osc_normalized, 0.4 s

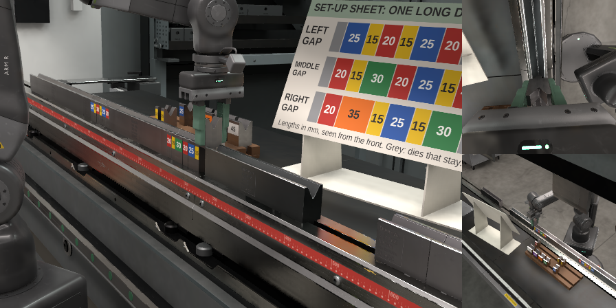R 302 -314 94, 0 0 -100, -90 44 0, 36. Base. Camera -598 -863 339, 84 47 -25, 50 -87 3

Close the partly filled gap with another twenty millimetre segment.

[-0.001, 0.000, -0.065, 0.000, 0.000, 0.000, 1.00, 0.000, 0.000, 0.000]
